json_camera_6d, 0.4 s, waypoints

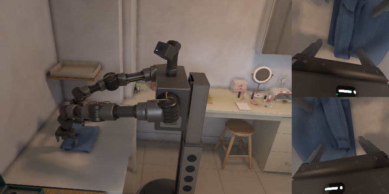R -512 244 1648, -19 94 28, -98 -18 -5, 110. L -522 296 1549, -17 72 67, 98 18 6, 110. Base. Camera 1062, 3 -89 -46
{"right": {"position": [-0.512, 0.244, 1.648], "rotation": [-0.008, 0.284, -0.959, -0.983, -0.180, -0.045], "gripper": 0.110}, "left": {"position": [-0.522, 0.296, 1.549], "rotation": [0.077, -0.666, 0.742, 0.983, 0.177, 0.056], "gripper": 0.110}, "base": [0.000, 0.000, 0.000]}

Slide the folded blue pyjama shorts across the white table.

{"right": {"position": [-0.511, 0.245, 1.647], "rotation": [-0.018, 0.294, -0.956, -0.981, -0.189, -0.040], "gripper": 0.110}, "left": {"position": [-0.518, 0.295, 1.550], "rotation": [0.089, -0.653, 0.752, 0.982, 0.185, 0.044], "gripper": 0.110}, "base": [0.000, 0.000, 0.000]}
